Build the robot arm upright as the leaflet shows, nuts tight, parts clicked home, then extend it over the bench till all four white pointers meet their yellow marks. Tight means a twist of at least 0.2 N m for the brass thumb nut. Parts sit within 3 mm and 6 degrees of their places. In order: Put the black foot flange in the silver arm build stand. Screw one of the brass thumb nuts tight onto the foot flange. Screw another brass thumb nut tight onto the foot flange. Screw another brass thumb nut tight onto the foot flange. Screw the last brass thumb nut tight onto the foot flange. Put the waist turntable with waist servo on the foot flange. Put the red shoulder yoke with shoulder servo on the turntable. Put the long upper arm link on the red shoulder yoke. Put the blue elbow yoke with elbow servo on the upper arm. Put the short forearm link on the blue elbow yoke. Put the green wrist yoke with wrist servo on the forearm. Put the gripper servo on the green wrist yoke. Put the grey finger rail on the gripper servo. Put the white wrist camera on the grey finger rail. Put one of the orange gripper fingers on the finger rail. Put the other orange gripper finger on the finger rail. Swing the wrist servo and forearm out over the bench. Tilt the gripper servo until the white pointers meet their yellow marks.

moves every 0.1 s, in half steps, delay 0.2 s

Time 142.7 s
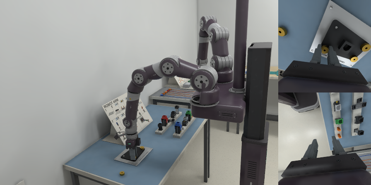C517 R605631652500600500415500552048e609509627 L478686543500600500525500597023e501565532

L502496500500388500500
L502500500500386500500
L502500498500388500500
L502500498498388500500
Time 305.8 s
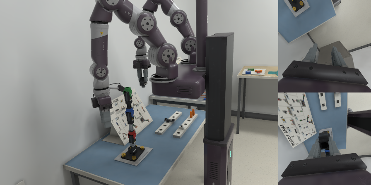C517 R499585592500600501587501451028e532467589 L458601476500600501538501407048e476477483

R446450413e499502464
R444456413498500500500
R447466417
R449474418
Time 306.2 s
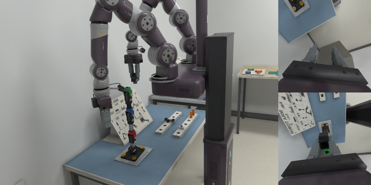C517 R488574574500600501587501451028e534465580 L459601476500600501538501407048e476477483

R462484438
R476492460
R488496480
hold
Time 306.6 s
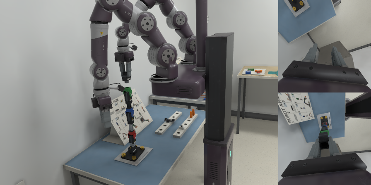C517 R477568558500600501587500451028e530469573 L458601476500600501538501407048e476477483

hold
hold
hold
hold
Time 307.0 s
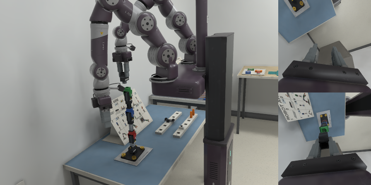C517 R476568556500600500587500451028e529469572 L459601476500600501538501407048e476477483

R504498501
hold
hold
hold
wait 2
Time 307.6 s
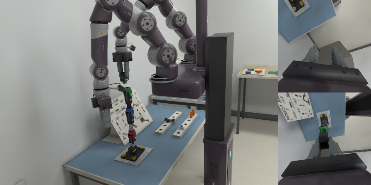C517 R476568556500600500587500451028e529469572 L459601476500600501538501407048e476477483

hold
R507502505
R510506510
R511510516
R511514516
R511516512
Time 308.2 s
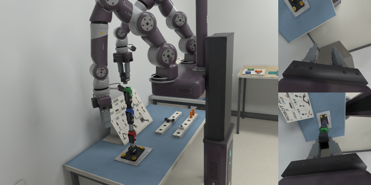C517 R477569557500600500587500451028e529469572 L458601476500600501538501407048e476477483

R505516507
R505520503
R504520501
R504516501
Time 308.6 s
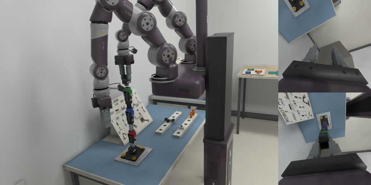C517 R478573559500600500587500450028e528470573 L459601476500600501538501407048e476477483

R502510502
hold
hold
hold
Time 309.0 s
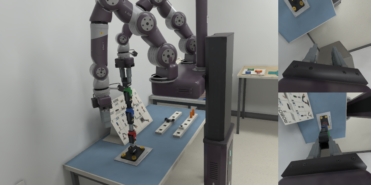C517 R478577559500600500587500451028e526471573 L458601476500600501538501407048e476477483

R504506499
R504514499
R502516502
R502516502
R505520503
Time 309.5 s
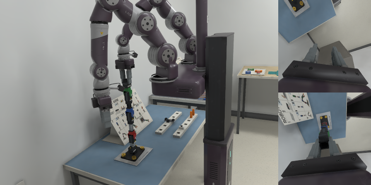C517 R478579559500600500587500451028e525472572 L459601476500600501538501407048e476477483

R505524503
hold
hold
hold
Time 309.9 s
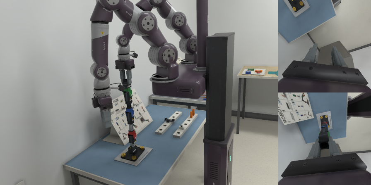C517 R478579559499600500587501450029e524472572 L459601476500600501538501407048e476477483

R505514503
R505504503
R505498503
R505492503
hold
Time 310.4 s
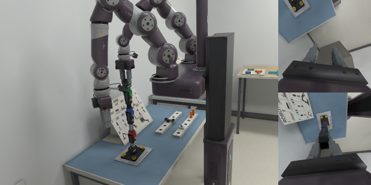C517 R478579559499600500587501450028e525472572 L459601476500600501538501407048e476477483

hold
R504492501
hold
R504492501502500498540
R504494501502500498540
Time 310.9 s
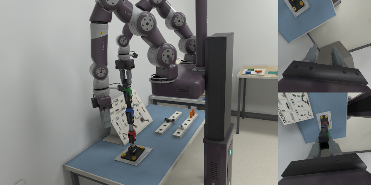C517 R478579559499600499587500450028e525472572 L458601476500600501538501407048e476477483

R504500501502500498540
R504504501500500500526
R502500502
R502488502
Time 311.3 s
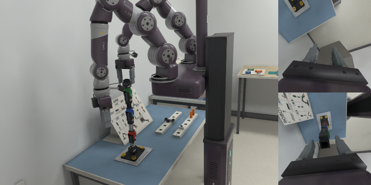C517 R478579559500600500587500450070e525472572 L459601476500600501538501407048e476477483

R505478503
R513488514
R522504530
R537528552
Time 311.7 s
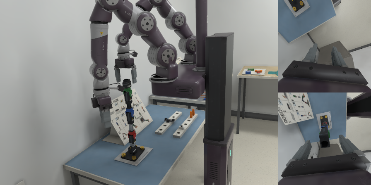C517 R478577559500600500587500450094e526471573 L458601476500600501538501407048e476477483

R546546569
R552556578
R552560580
R554562579
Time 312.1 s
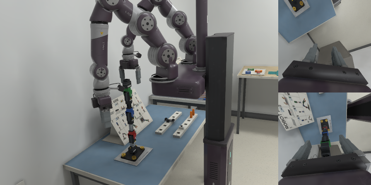C517 R484582569500600500587500450094e527470577 L459601476500600501538501407048e476477483

R554564579
R552564578
R552564578
R554566577
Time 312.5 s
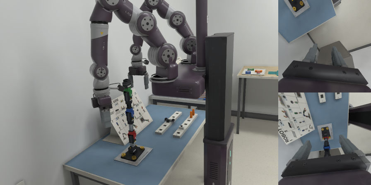C517 R495596586500600499587500450094e522474586 L459601476500600501538501407048e476477483

R553566575
R551566576e475556582
R549566576500500500500e483562589
R545564577e496564593
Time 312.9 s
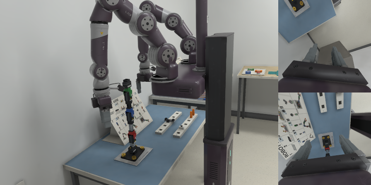C517 R505610602500600500587500450094e515484600 L458601476500600501538501407048e476477483

R551568574e502568595
R551568574
R549570576
R547570574
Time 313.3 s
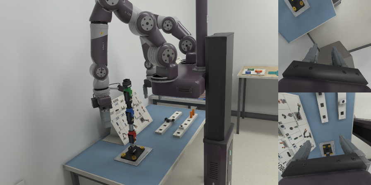C517 R516625618500600499587499450094e514498620 L458601476500600501538501407048e476477483

R549572574
R549572572
R547572572
R547572572
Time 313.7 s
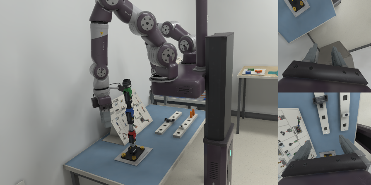C517 R526640634500600499587500450094e522514639 L459601476500600501538501407048e476477482

R546574570
R544576569
R542576567502500502500
R538578562
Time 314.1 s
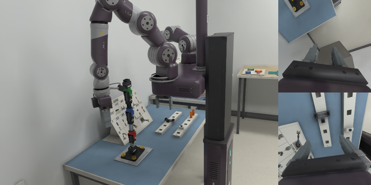C517 R536656649500600499587499450094e534529652 L459601476500600501538501407048e476477482

R533574553
R521560533502500500500
R507540515
R501520504
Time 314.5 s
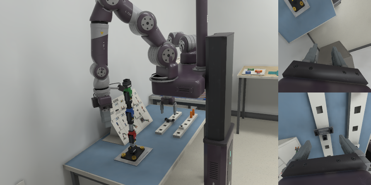C517 R544673662500600499587500450094e546546658 L459601476500600501538501407048e476477482

hold
hold
hold
hold
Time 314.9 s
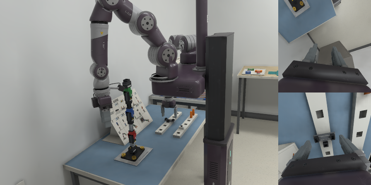C517 R545678664500600500587500451094e548552658 L459601476500600501538501407048e476477483

R502508500
R500520500
R500534500
R500542500
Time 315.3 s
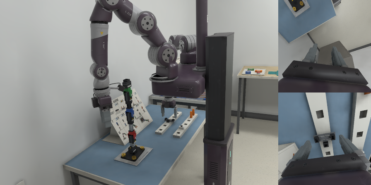C517 R545679664500600500587500450094e548552657 L459601476500600501538501407048e476477483

R502536500
R502524500
R500512500
hold
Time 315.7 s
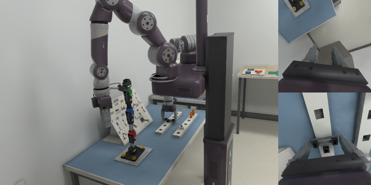C517 R545687664500600500587500451094e548561655 L459601476500600501538501407048e476477483

hold
hold
hold
R502498500500500500467
hold
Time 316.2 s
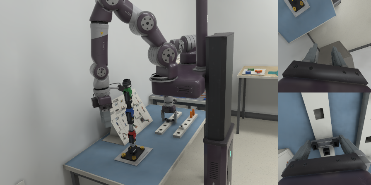C517 R545689664500600500587500450094e548563655 L459601476500600501538501407048e476477483

hold
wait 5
R500498500
hold
hold
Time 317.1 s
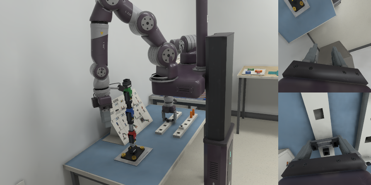C517 R545689664500600500587500450083e548563655 L459601476500600501538501407048e476477483

R500486500
R500470498
R497448494
R493430485
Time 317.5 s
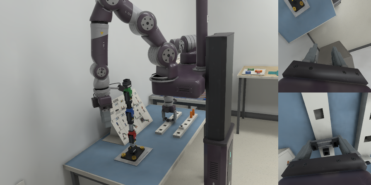C517 R545687664500600500587500450083e548562655 L459601476500600501538501407048e476477483

R484412472
R478402459
R472402450
R469402445
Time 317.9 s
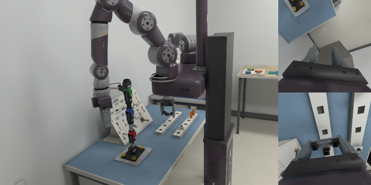C517 R542671661500600501587501450083e545547657 L459601476500600500538501407048e476477483

R466406441
R466410441
R465410437e451412457 Le502500500
R463410436
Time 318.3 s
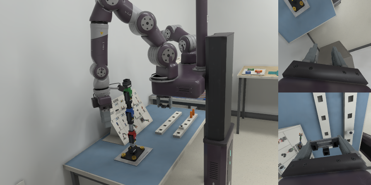C517 R535651649500600501587500450083e535527652 L459601476500600500538501407048e476477483

R463412434
R461414434
R461416434
R460418432
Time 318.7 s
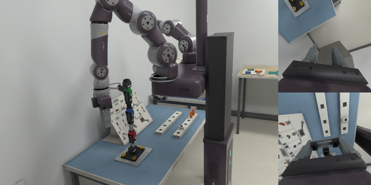C517 R526632636500600501587501450083e525508640 L459601476500600500538501407048e476477483

R460420432
R460420430
R460422430
R460424430
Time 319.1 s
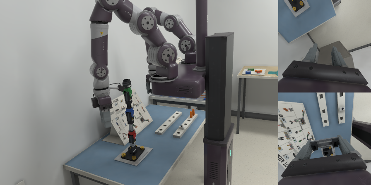C517 R517614621500600501587501450083e521490622 L459601476500600501538501407048e476477483

R460426430
R457426427
R455426425
R455428423
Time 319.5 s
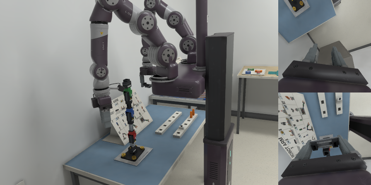C517 R508598606500600501587501450083e524475603 L458601476500600501538501407048e476477483

R455432423
R452432422498500498500
R450434420
R450440420498500500500
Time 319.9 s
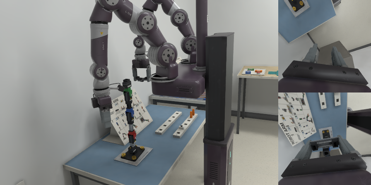C517 R498583590500600501587501450083e532467589 L459601476500600501538501407048e476477483

R449446416
R447450415
R447458415
R449468418
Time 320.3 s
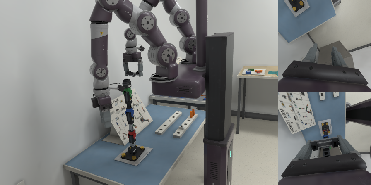C517 R486571572500600501587500450083e535465580 L459601476500600501538501407048e476477483

R464482438
R478492459
R490496482
hold
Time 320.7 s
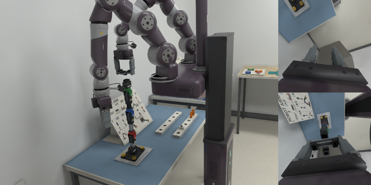C517 R477566558500600501587500450083e531467574 L458601476500600501538501407048e476477483

hold
hold
R502498500
hold
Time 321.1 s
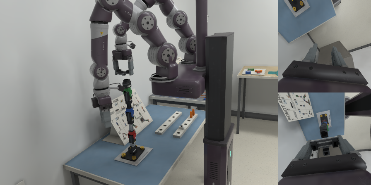C517 R476565556500600500587500450083e530468573 L459601476500600501538501407048e476477483

hold
hold
hold
hold
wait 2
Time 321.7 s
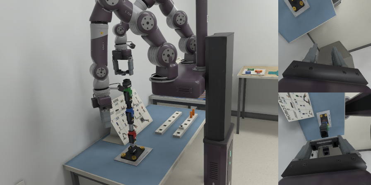C517 R476565556500600500587500450083e530468572 L459601476500600501538501407048e476477483

R504498501
hold
hold
R504498501
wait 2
R505502505
R508506511
R513510514
R513514516
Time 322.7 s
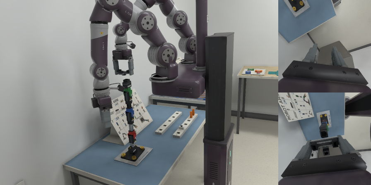C517 R476566556500600500587500450083e530468573 L459601476500600501538501407048e476477483

R511518512
R507518507
R505520503
R502520502
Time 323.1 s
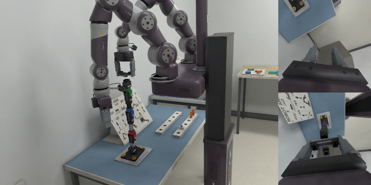C517 R478569559500600500587500450083e530468573 L459601476500600501538501407048e476477483

R504516501
R504510501
hold
hold
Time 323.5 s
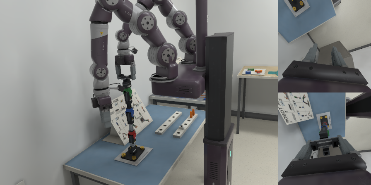C517 R478573559500600500587500450083e528470573 L458601476500600501538501407048e476477483

R502498500
hold
hold
R504502501
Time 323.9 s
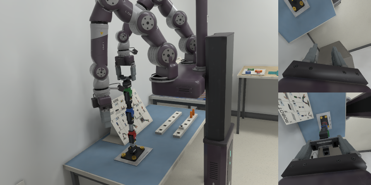C517 R478574559500600500587500450083e527470573 L459601476500600501538501407048e476477483

R504506501
R504512501
R502514502
R504520501
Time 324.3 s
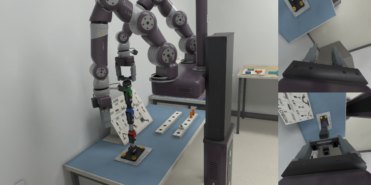C517 R478575559500600500587500450083e527470573 L459601476500600501538501407048e476477483

R504524501
R503524504
hold
hold
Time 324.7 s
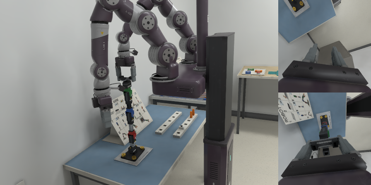C517 R478575559499600500587501450083e527470573 L459601476500600501538501407048e476477483

hold
R507514503
R507504503
R505498503
R505494503
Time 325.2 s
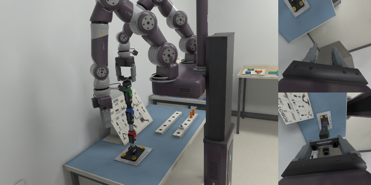C517 R478575559499600500587501450083e527470573 L459601476500600501538501407048e476477483

R505492503
hold
hold
R506494501502500498511
R504496501
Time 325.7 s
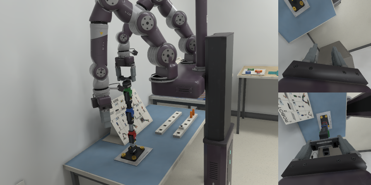C517 R478575559499600499587501450083e527470573 L458601476500600501538501407048e476477483

R504498501
R504500499
R502486500
R502468502
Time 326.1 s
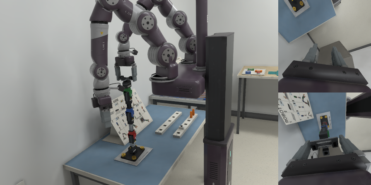C517 R478575559500600500587500450094e527470573 L459601476500600501538501407048e476477483

R505446507
R511434516
R519450535
R531482553
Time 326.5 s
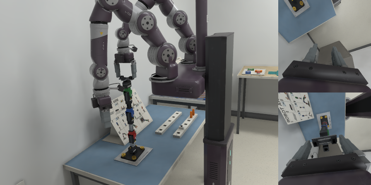C517 R478569559500600500587500450094e530468574 L458601476500600501538501407048e476477483

R540518570
R547546576
R551564576
R554570571
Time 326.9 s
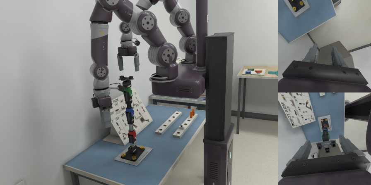C517 R484564569500600500587500450094e537464579 L459601476500600501538501407048e476477483

R555576565
R555578561
R556580558
R558582556
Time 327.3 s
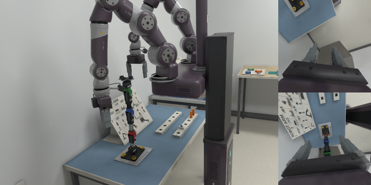C517 R494579584500600499587500450094e535465585 L459601476500600501538501407048e476477483

R557582552
R559584550
R560586547
R559584544
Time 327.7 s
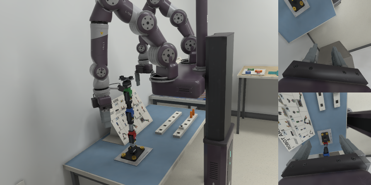C517 R505596596500600500587500451094e526473593 L458601476500600501538501407048e476477483

R561584543
R561584541
R562586537
R562586535
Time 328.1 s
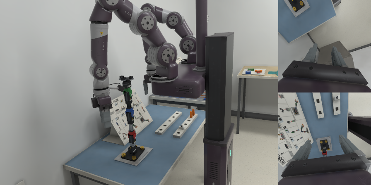C517 R517615606500600500587499451094e517488606 L458601476500600501538501407048e476477483

R564588535
R563586533
R565586530
R565588528
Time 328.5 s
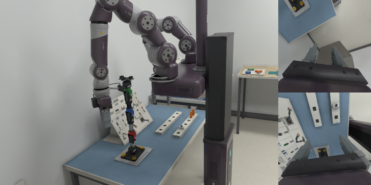C517 R529634614500600500587500450094e515509624 L458601476500600501538501407048e476477483

R566590526500500500500
R568588524
R567588522
R567586520
